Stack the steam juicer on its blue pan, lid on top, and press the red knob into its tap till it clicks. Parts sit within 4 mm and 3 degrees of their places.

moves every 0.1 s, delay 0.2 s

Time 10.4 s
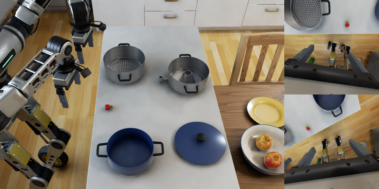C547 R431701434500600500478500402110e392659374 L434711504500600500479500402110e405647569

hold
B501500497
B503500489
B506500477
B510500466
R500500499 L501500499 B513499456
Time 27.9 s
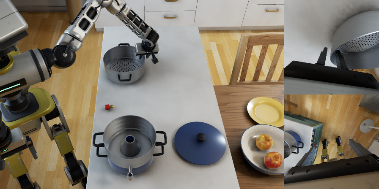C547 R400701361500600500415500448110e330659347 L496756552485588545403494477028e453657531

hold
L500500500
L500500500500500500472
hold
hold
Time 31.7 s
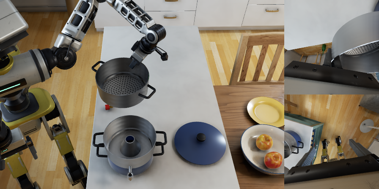C547 R400701361500600500415500448110e330659347 L483716487456589515457494410005e453643520

L492500449497481501500e514503490
L492499449497481500500e513502489
L493500450498482500500e517512494
L494501452497483500500e519515494
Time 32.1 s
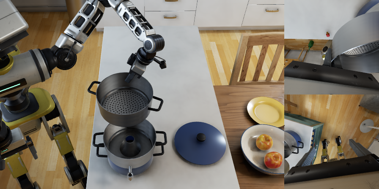C547 R400701361500600500415500448110e330659347 L479715462453588500488494401005e462646515

L495504457497485500500e518517495
L496506465497488500500e515516496
L497508476497492500500e511512496
L499510486
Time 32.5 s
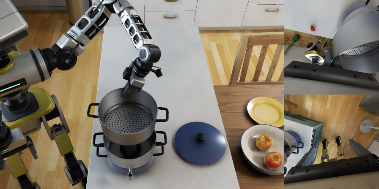C547 R400701361500600500415500448110e330659347 L476717445455589490510494401005e468651512

L500512492
L501512496
L500511499
L500510500
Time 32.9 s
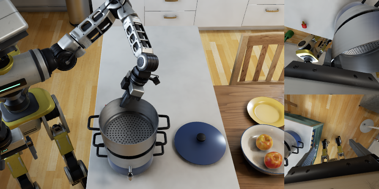C547 R400701361500600500415500448110e330659347 L475722438455588486517493402005e472655510

L500507500
L500503499
hold
hold
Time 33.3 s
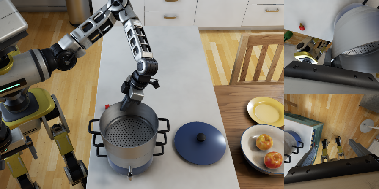C547 R400701361500600500415500448110e330659347 L475726438456589485517492402005e473656510

L500502500499500500530
hold
hold
hold
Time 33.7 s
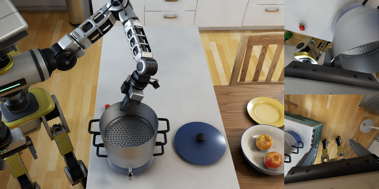C547 R400701361500600500415500448110e330659347 L475726438456589485517492402019e473656510

L500495500
L500486500
L501474500
L503464499
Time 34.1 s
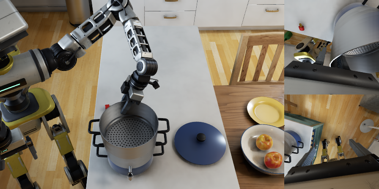C547 R400701361500600500415500448110e330659347 L475725437456588484517491402035e473656510

L510459499500502496505e491484498
L519458499499505491500e491482494
L531464498499507488509
L543476496499508486500
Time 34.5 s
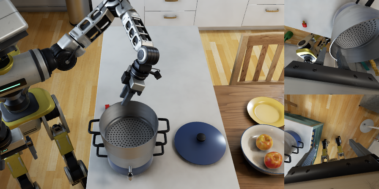C547 R400701361500600500415500448110e330659347 L478709437460590485514490402040e469649510

L550488495499508486506
L553494495498508486500
L554497495498508486505
L555500495498508486500e509498479
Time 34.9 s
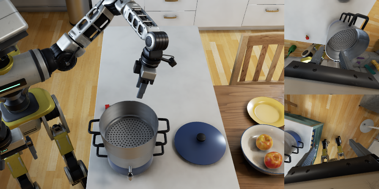C547 R400701361500600500415500448110e330659347 L495699436475596487502487401051e471647504

L555504495498508486506
L554507495499508485500
L552514495499508485505
L550522495498508485500
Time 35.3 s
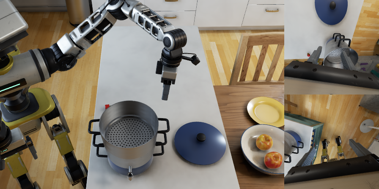C547 R400701361500600500415500448110e330659347 L522699433496599486484485402062e476648493

L544531496498508486503
L537538497498508486500
L529543497498508485500
L522547497498508485500e506516507
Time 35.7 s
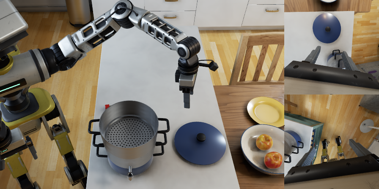C547 R400701361500600500415500448110e330659347 L540708431513598483471488405070e480652489

L517550497498508485500e506516506
L515550498498508485500e506517505
L513549498498508486500e506517502
L510546498498508488500e506515498
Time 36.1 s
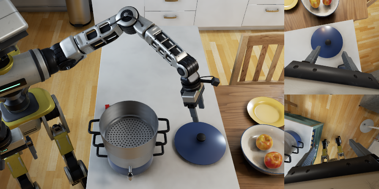C547 R400701361500600500415500448110e330659347 L551728430531592478457493410070e484660491

L507540499498506491500e505512495
L503531499498503495500
L500519499499501498500
L500507500
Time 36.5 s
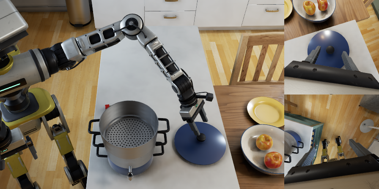C547 R400701361500600500415500448110e330659347 L556749429545585472447500415070e487668489

hold
hold
L499501500
hold
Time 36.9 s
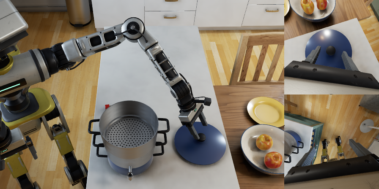C547 R400701361500600500415500448110e330659347 L556752429546584471446500416070e487668488

hold
L502507499
L503514498500500500488
L504519498
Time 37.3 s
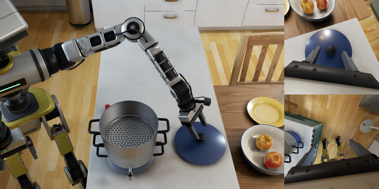C547 R400701361500600500415500448110e330659347 L556752429546584471446500416070e487668488

L505520497
L504517498
L502513498
L501507499
